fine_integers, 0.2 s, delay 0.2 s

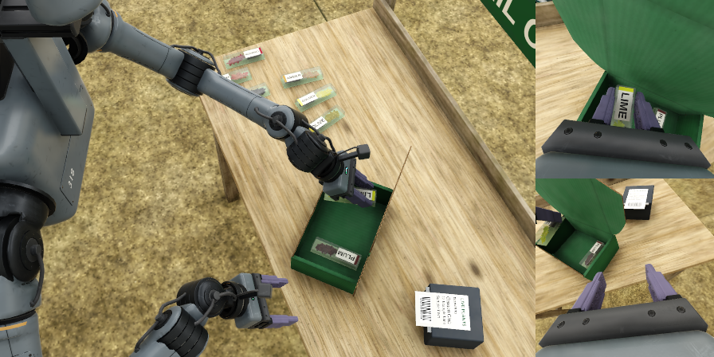R 464 -216 161, 72 17 -67, 24 -97 0, 70. L 653 44 132, 66 -10 -74, -15 -99 0, 35. Base. Camera 454 -551 1289, -2 48 -88, 100 0 -2
46439,-21616,16067,-27647,-3314,-12337,7000,65287,4375,13153,28731,-2248,11099,3507,0,0,0

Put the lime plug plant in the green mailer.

46448,-21620,16075,-27645,-3316,-12340,7000,63385,-1071,11448,27434,-5809,10514,3281,4,-5,-1
